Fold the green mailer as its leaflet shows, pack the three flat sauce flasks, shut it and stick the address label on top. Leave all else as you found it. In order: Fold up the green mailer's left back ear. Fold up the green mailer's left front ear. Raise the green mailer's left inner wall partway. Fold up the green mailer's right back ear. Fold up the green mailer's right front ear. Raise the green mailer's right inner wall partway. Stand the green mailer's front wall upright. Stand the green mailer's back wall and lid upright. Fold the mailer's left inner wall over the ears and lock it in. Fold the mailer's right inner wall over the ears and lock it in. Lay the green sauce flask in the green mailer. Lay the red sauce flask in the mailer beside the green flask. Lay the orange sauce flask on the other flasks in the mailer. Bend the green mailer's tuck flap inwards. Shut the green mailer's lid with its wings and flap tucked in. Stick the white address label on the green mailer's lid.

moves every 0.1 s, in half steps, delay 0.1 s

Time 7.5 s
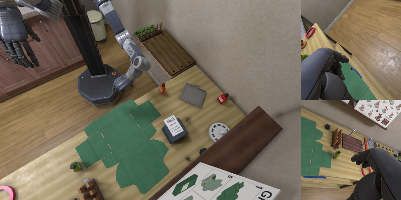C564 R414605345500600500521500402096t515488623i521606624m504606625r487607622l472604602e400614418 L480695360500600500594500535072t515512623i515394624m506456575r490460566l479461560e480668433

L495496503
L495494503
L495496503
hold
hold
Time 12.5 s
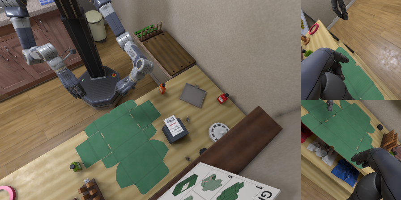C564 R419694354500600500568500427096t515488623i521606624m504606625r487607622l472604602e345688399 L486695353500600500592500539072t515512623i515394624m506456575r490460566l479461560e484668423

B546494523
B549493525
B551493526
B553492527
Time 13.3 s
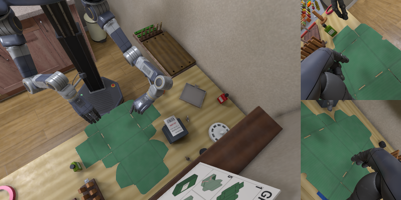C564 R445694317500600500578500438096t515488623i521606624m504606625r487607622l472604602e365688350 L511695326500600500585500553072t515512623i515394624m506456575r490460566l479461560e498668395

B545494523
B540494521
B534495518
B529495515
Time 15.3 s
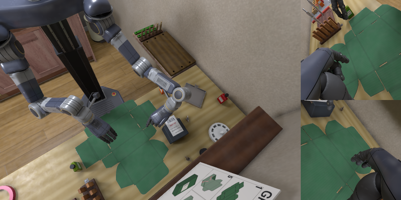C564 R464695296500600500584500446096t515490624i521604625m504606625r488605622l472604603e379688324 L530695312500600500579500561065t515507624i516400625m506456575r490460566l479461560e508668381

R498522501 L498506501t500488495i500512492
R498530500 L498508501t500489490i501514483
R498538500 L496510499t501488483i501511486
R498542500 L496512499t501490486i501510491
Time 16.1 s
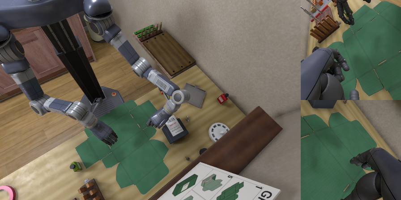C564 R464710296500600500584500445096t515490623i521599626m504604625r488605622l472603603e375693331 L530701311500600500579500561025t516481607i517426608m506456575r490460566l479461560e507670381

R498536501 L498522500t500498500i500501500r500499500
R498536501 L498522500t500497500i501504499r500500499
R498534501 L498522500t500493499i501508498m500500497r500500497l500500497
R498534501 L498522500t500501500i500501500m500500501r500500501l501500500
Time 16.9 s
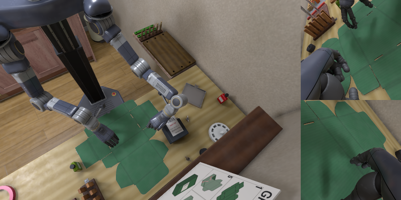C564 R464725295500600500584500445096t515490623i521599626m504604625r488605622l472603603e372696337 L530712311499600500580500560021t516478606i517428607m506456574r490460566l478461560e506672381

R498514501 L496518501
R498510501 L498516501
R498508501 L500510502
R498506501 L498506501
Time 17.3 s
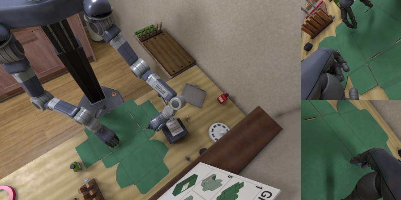C564 R464729295500600500584500445096t515490623i521599626m504604625r488605622l472603603e372696338 L530716311499600500580500560022t516478607i517428607m506456574r490460566l479461560e505673382

L498502501
R498500501 L498500501
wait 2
Li504507504m500503504r500502505l501501505
Lm500498509r499498510l500498508
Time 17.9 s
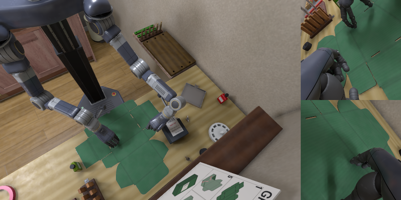C564 R464729296500600500584500445096t515490623i521599626m504604625r488605622l472603603e372696338 L530717311500600500580500560022t516478607i517428608m506456574r490460566l479461560e505673382

Li503508503m499496510r499498510l499499509
Li502486504m499495511r498496510l498498509
Li502484504m499494510r499495510l498497509
Li502484504m500493510r499494510l499495509
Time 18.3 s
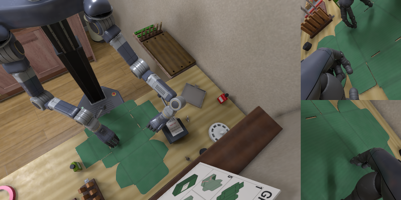C564 R464729296500600500584500445096t515490623i521599626m504604625r488605622l472603603e372696338 L530717311500600500580500560024t516478607i521427614m505453587r488458579l477460571e505673382

Li501483501m500492510r500493510l500494508
Li501483500m500491510r500492510l500493508
Li501483499m500490509r500491509l499493508
Li501483497m500489508r500490509l498492507
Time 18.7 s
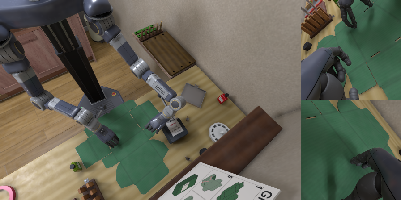C564 R464729296500600500584500445096t515490623i521599626m504604625r488605622l472603603e372696338 L530717311500600500580500560040t516479607i523405616m505443600r488449592l476453582e505673382

Li501483496m500488508r500489508l499491507
Li501483495m500487507r499488507l499490506
R498500501 Li501484494m500486506r499487506l500489505
R498504501 Li501487495m500485505r499487506l499489504
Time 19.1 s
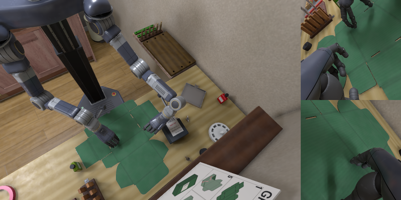C564 R464729296500600500584500445096t515490623i521599626m504604625r488605622l472603603e372696338 L530717311500600500580500560058t516478607i524384612m505428610r488435603l475441591e505673382

R498510501 Li501490496m500484504r499486504l499488504
R498514500 Li501493497m500484503r499485503l498488503
R498512500 Li501493497m500483501r499485502l498487502
R498516501 Li501494497m500483500r499484501l497487501
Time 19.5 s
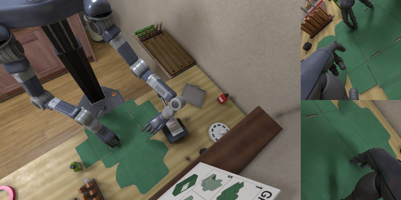C564 R464731295500600500584500446096t515490623i521599626m504603625r488605622l472603603e371696339 L530716311500600500580500560075t516478607i525371606m505408615r487417608l473426596e505673382

R498520501 Li500494497m500483498r499484500l497487500
R496524501i500505499m500502501 Li500495497m500485498r499485499l497487498
R496530501503500503500i500506498m500503501 Li500495496m500489499r500489500l497488498
R495534503t501501501i500506498 Li501495496m500492500r500492500l498490498
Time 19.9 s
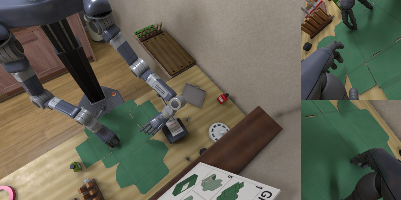C564 R465732295502600498584497446096t515489623i521601626m504602624r488605622l472603603e371697340 L530716311500600500580500560089t516479607i526363602m505387614r485397609l470409596e505672381

R495538503i500502499m500505501 Li501495496m500494501r500493501l499493499
Rt501503501 Lm500494500r499494501l499495500
R493540504t500505501i500499500m499507501 Li500498498m500494500r499494500l499496500
Ri500499501m499508502 Lm500494500r500494500l499496500
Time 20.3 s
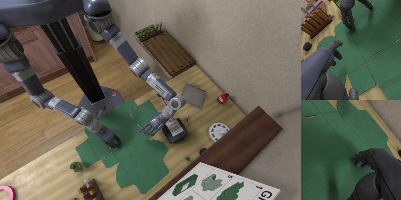C564 R465732295503600497584496445096t515486622i521604624m505600624r488605622l472603603e371697339 L529716311500600500580500560096t516478607i527357598m505379615r485388610l468400595e505672381

Rt500507502m499509502 Lm500494500r500494500l499495500
Rt500508503m499510502 Lm500494499r500494500l499495499
R493544504m499510501 Lm500494499r499494499l499495499
R493546504t500509503m499511501 Lm500494499r499494499l499495499
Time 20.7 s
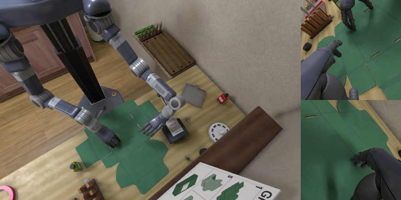C564 R465732295503600497584496445096t515487623i521604625m504600625r488605622l472603603e371697340 L529716311500600500580500560096t516479607i527357597m505371614r485380610l466394594e505672381

Rm499512501 Lm500494499r500494499l499496499
R493548502t500510503 L501504496m500494498r500495499l499495498
Rm499513500 L501508494m500494498r500494498l499495498
Rt501510503 L503512495m500494497r499494498l499495498
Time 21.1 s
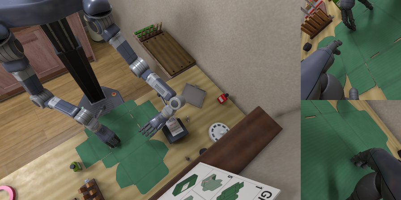C564 R465731295504600497584495445096t515488623i521603625m504601626r488605622l472603603e371697340 L529716311500600500580500560096t516479607i527357597m505362612r484373608l465387592e505672381

Rm499514499 L503516495m500494497r499494498l499496497
Rt501510503m499514499 L501520494m500494497r499495497l499495497
Rt501511503m499515499 L501524494m500495497r500494497l499496497
L503524497m500495496r500494496l499496497
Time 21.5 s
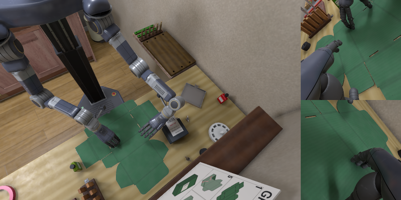C564 R465732295503600497584496445096t515488623i521603625m504608625r488605622l472603603e371697339 L529720311500600500580500560096t516479607i527357597m505354608r483365605l463381589e505673381

Rm499506500 L501522496m500495496r500495497l499497497
Rt501513503m499502500 L501522496m500495496r499495496
Rm500498501 L501522496m500496497r499495496
R493544504t501514503m500495502 L500522498
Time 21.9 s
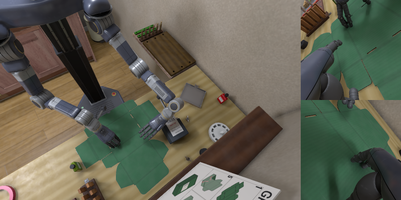C564 R465732295502600498584498445096t515487623i521604625m503615624r488605622l472603603e372696339 L530724311500600500580500560096t516479607i527357597m505348603r482357600l462377586e505673381

Rt500509503i500498501m500492502 L499522496
R493546504t500514504i500495501m501487502 L499520496
Rt500513504i500496501 L500518498
Ri500497501m501488502 L500516498
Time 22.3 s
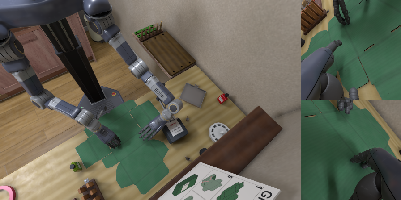C564 R466732295502600498584497445096t515485622i521601626m503613623r488605622l472603603e372696339 L529729311500600500580500560096t516479607i527357597m505346602r482355598l462377585e504673380

R488548507t500521505i500495501m501487502 L500512498
Rt500526506i500493502m501486503 L500508498
L500508498
hold
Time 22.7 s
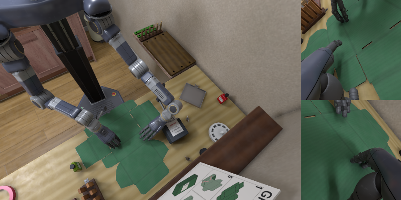C564 R465732295503600498584497445096t515486622i521601626m504611623r488605622l472603603e372696339 L530731311500600500580500560096t516479607i527357597m505346602r482355598l462377585e504673380

Rt500522505i500494501 L499506498
Rt500519505i500495501m500488502 L499510496
Rt500518504 L499516496
Rt500516504i500496501m500489502 L497522495
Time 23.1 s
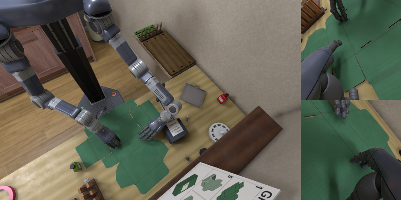C564 R465732295503600498584497445096t515486622i521601626m504611623r488605622l472603603e372696339 L529733311500600500580500560096t516479607i527356597m505346602r482355598l462377585e504672379

Rt500513504i500498501m500491502 L491524494
Rt501515504i500497501 L488516489
Rm500491502 L487506486
Rt501517504i500496501 L488502489
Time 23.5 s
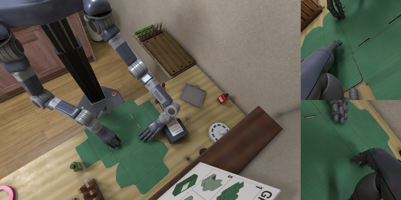C564 R466732295503600498584497445096t515485622i521601626m504610623r488605622l472603603e372696339 L528736310500600500580500560096t516479607i527357597m505346602r482355598l462377585e503673378

Rt501518505m500490503 L492502492
L494500492
L495498495
L497492495
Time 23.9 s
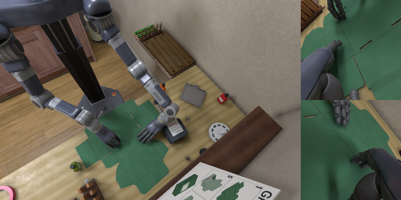C564 R466732295503600498584497445096t515486622i520601626m503610623r488605622l472603603e372696339 L526736309500600500580500560096t516482607i527356597m505346602r482355598l462377585e502673378

Rt501515504i500497501m501491502 L497486495
Rt500512503i500498500m501492502 L493478494
Rt500511503i500499500 L492472492
Rt500514504i500498500m500491502 L488468489
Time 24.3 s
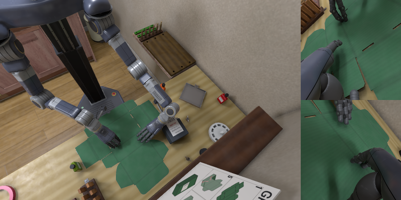C564 R466732295502600498584497445096t515485622i520600626m504610623r488605622l472603603e372696339 L526732308500600500580500560096t516483607i527356597m505346602r482355598l462377585e502674379

Rt501519505i500497501m500491502 L483464486
Rt501516504i500499500 L480466483
Rt501520505i500496501m501491503 L480474483
Rt501521505m501490502 L486488488
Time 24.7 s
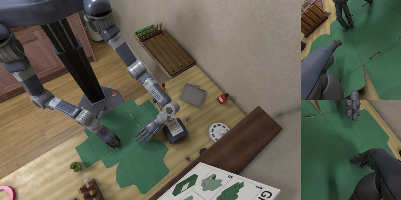C564 R466732295503600498584497445096t514485622i520600626m503610623r488605622l472603603e372696339 L523725306500600500580500560096t516483607i527356597m505346602r482355598l462377585e501674379

Rt501522505i500495501
Rt501523505m500489502 L495502495
Ri500494501
hold
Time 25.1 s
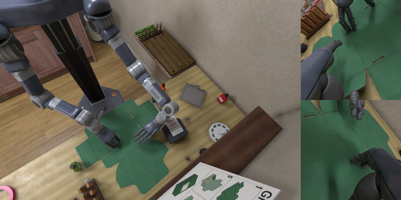C564 R466732295502600498584497445096t514485622i520599626m503610623r488605622l472603603e372696339 L522723306500600500580500560096t516483607i527356597m505346602r482355598l462377585e501674379

L497502495
L502496500
L509494504
L522508512498500501500
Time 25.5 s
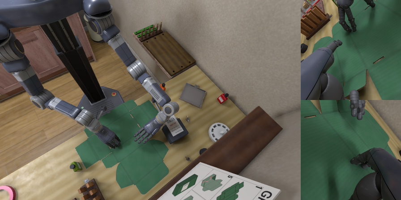C564 R466732295503600498584497446096t515485622i520599626m503610623r488605622l472603603e372696339 L523723306500600500580500560096t516480607i527356597m505346602r482355598l462377585e502674379

L531528518497500503500
L527548515497500503500
L517558508497500503500
L499548498
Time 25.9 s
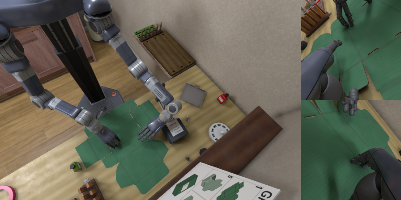C564 R466732295503600498584497446096t515485622i520599626m503610623r488605622l472603603e372696339 L528730309497600498580504560096t516479607i527356597m505346602r482355598l462377585e504672379

L483526486500500502500
L474498479497500503500
L473474475495498503500
Rt500522505i500496501 L470458472494492507500
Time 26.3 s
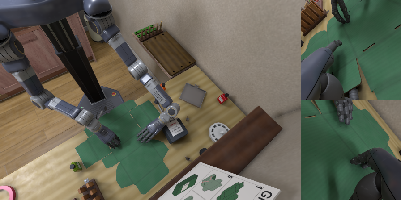C564 R466732295503600498584497446096t515485622i520599626m503609623r488605622l472603603e372696339 L525733307495600496580507560096t516479607i527356597m505346602r482355598l462377585e502674378

L468454470493482511500
L466462463491464510500e470544530
L465472458489446510500e455558541
L463484456487438509500
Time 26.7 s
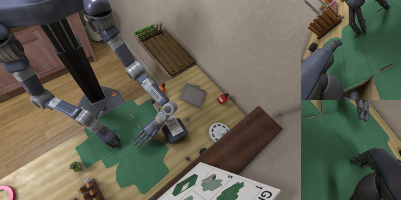C564 R466732295503600498584497446096t514485622i520599626m503609623r488605622l472603603e372697339 L518724299490599488565515575096t516479607i527356597m505346602r482355598l462377585e495683384

L463498456490436506500
L465516458502438500500
L468530461511438498500
L475542467513440497500
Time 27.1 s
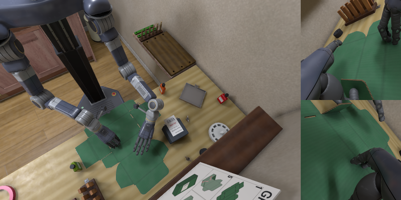C564 R466732295503600498584497445096t514485622i520600626m503609623r488605622l472603603e372696339 L510725291495598482523519595096t516479607i527356597m505346602r482355598l462377585e482692389

L482548473513444497500
L490544483511462498500
Rt501521505 L494534490506482499500
L499520496502494499500
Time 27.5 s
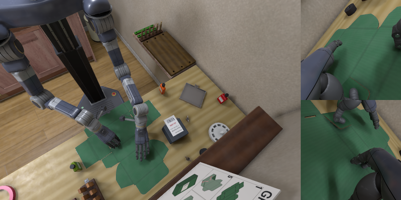C564 R466732295503600498584497446096t514485622i520600626m503609623r488605622l472603603e372696339 L507733287501599489489511599096t516479607i527356597m505346602r482355598l462377585e477693389

hold
Rt501520505
R490550506
L500510498502504500500
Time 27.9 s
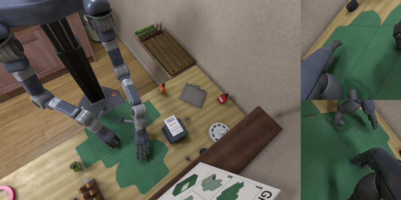C564 R465732295502600498584497446096t514486622i520600626m503609623r488605622l472603603e372696339 L507733286501599489488511599096t515479606i527356597m505346602r482355598l462377585e477693389

Rt501518505i501497501m501491503 L503492503498516500500
Rt501515504i501498500m501492502 L506472508492532500500
Rt501513504i501499500 L517456516487548501500
Rt500511504m500493502 L525452525487558501500
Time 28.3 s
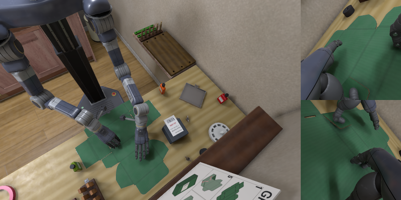C564 R465732295503600498584496445096t515486622i521600626m504609623r488605622l472603603e371697339 L507729288499599485504515599096t516478607i527356597m505346602r482355598l462377585e481692389

Rt500510503i500501500m500494502 L533460533491564502500
R488550507t500509503 L536470540498562501500
L524480553504548499500
Rt500508503i500501499m500495502 L509490566509530498500
